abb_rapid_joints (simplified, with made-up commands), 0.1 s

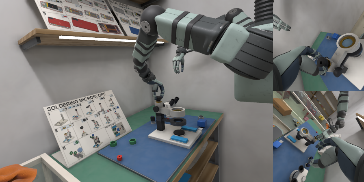R joints 155 38 14 97 6 -60 -93, 472 -237 344, -1 0 -100, 9 100 0, 42, tips 13 12 104, 20 67 105, 6 67 105, -8 34 55. L joints 123 5 32 81 -11 -45 -80, 506 -23 225, 1 1 -100, 21 98 1, 30, tips 14 -17 105, 20 -59 106, 6 -59 105, -8 -36 47. Torso joints 780. Base. Camera 41 677 420, 65 -74 -18, -76 -65 -11
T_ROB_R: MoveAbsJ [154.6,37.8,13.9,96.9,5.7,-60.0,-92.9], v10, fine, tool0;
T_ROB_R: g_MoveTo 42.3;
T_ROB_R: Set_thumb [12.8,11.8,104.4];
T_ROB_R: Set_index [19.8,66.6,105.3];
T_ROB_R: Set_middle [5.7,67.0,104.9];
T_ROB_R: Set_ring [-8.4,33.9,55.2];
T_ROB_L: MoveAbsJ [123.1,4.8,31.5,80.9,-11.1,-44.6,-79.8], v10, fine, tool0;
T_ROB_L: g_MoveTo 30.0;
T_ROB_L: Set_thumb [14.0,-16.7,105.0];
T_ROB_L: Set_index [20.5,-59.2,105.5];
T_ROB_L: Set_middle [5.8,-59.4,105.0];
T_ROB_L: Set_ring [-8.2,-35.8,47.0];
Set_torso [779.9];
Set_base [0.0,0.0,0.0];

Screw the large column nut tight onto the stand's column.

T_ROB_R: MoveAbsJ [154.7,37.9,13.8,97.0,5.7,-60.0,-92.9], v10, fine, tool0;
T_ROB_R: g_MoveTo 42.1;
T_ROB_R: Set_thumb [12.8,11.6,104.4];
T_ROB_R: Set_index [19.8,66.8,105.3];
T_ROB_R: Set_middle [5.7,66.9,104.9];
T_ROB_R: Set_ring [-8.4,33.8,54.9];
T_ROB_L: MoveAbsJ [116.4,-0.7,30.2,64.6,-19.7,-67.2,-92.9], v800, fine, tool0;
T_ROB_L: g_MoveTo 15.1;
T_ROB_L: Set_thumb [14.6,-34.3,101.3];
T_ROB_L: Set_index [19.2,-49.6,103.3];
T_ROB_L: Set_middle [5.3,-50.7,102.1];
Set_base [0.1,0.0,0.0];
